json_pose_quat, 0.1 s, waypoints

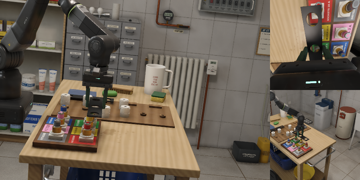R 474 -328 968, 0 0 -100, -100 -1 0, 51. Base. Camera 502 -1957 1447, 7 97 -24, 99 -4 10
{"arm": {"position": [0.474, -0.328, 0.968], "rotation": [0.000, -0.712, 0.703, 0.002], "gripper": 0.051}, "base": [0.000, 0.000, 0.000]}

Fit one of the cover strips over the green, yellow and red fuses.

{"arm": {"position": [0.465, -0.345, 0.963], "rotation": [0.000, -0.724, 0.690, 0.002], "gripper": 0.041}}
